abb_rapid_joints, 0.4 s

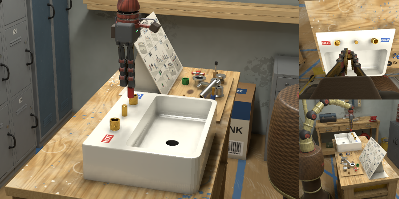R joints -55 30 13 69 0 69 31, 431 572 1110, 0 -1 -100, 41 -91 1, 8. Torso joints 246. Base. Camera -469 1630 1606, 57 -73 -37, -79 -62 2
MoveAbsJ [-55.1,29.9,12.9,68.9,-0.5,68.6,31.2], vmax, fine, tool0;
g_MoveTo 7.5;
Set_torso [246.0];
Set_base [0.0,0.0,0.0];

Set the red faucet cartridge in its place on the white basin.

MoveAbsJ [-57.5,39.1,10.3,59.0,0.2,71.0,32.8], vmax, fine, tool0;
g_MoveTo 0.0;
Set_base [-0.1,0.2,0.0];
